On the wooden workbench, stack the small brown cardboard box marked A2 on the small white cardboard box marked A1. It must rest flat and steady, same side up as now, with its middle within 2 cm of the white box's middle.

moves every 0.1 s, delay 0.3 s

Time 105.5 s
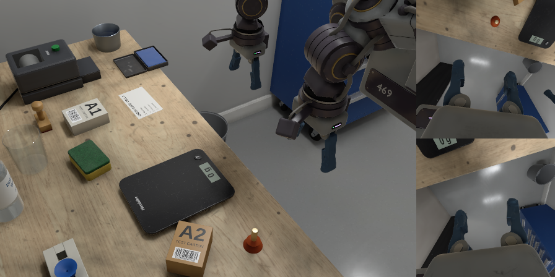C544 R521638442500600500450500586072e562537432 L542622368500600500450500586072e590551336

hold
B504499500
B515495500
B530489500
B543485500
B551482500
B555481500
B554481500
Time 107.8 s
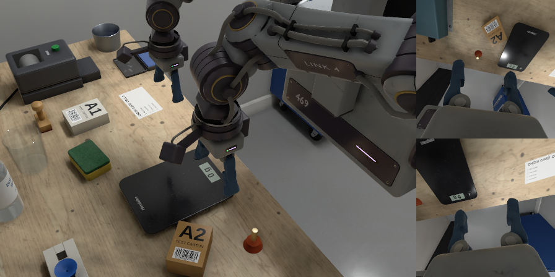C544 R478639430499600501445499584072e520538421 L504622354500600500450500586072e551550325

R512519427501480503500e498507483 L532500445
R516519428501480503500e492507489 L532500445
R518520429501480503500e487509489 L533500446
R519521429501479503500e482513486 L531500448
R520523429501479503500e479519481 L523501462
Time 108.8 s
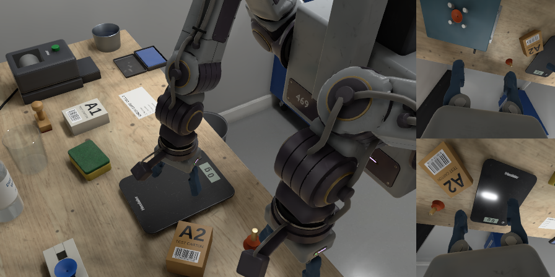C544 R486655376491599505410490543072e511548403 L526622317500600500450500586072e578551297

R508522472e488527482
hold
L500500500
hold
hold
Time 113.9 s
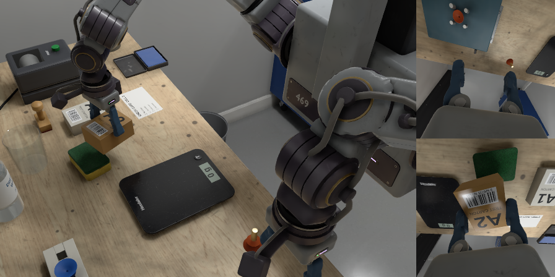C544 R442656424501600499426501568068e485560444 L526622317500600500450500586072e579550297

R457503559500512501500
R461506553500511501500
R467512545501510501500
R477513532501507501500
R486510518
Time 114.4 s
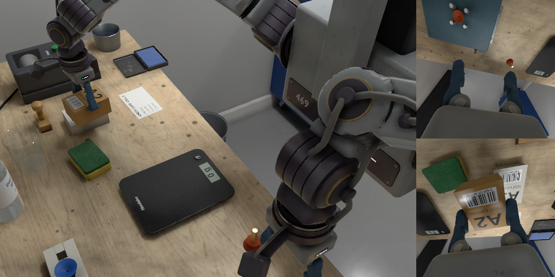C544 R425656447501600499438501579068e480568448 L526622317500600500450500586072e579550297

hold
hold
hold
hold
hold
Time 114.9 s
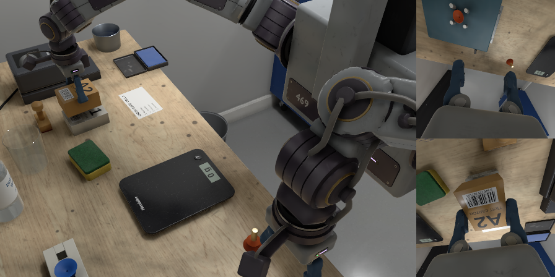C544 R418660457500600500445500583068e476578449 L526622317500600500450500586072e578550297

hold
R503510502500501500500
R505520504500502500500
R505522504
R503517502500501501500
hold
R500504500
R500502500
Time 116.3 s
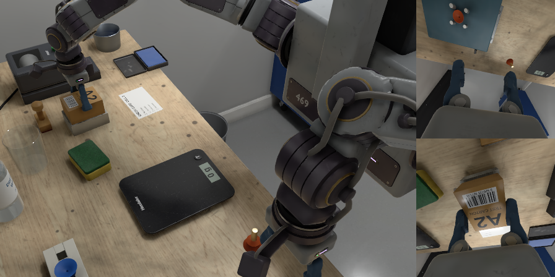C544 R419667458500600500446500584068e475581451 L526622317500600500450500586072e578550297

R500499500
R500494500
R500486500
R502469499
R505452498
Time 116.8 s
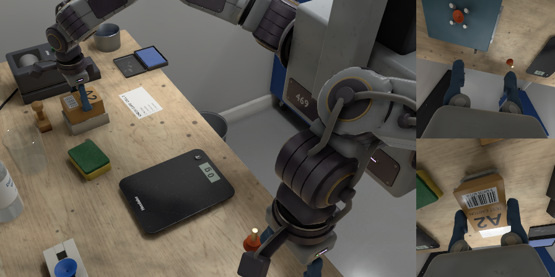C544 R419667458500600500446500584072e475581451 L526622317500600500450500586072e578550297

R512441495
R519440492
R518456493
hold
hold
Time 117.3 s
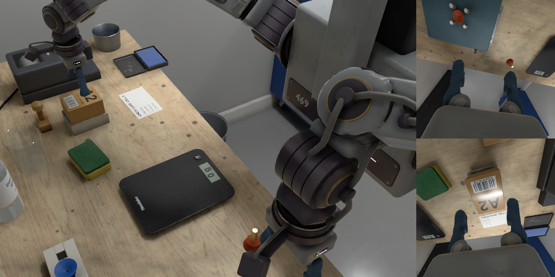C544 R421652457499600500446500584072e479572451 L526622317500600500450500586072e578550297

hold
hold
hold
hold
hold
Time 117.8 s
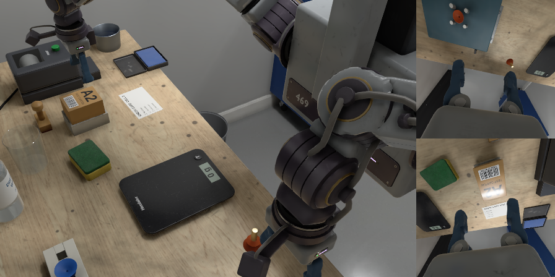C544 R425643455499600500446500584072e484563451 L526622317500600500450500586072e578550297

hold
hold
hold
hold
hold
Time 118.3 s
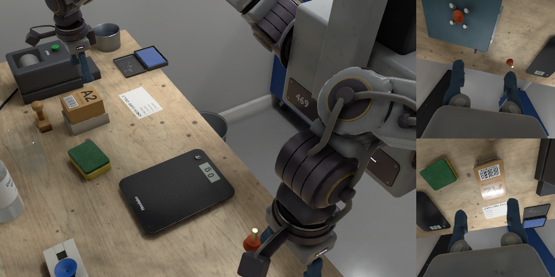C544 R425643455500600500446500584072e484563451 L526622317500600500450500586072e578550297

hold
hold
hold
hold
hold
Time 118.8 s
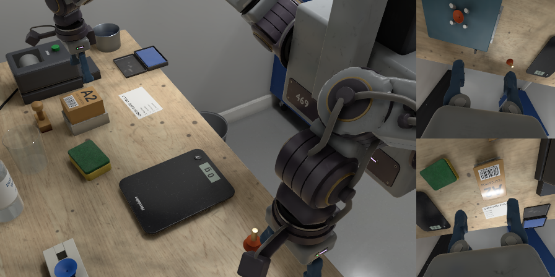C544 R425643455500600500446500584072e484563451 L526622317500600500450500586072e578550297

done
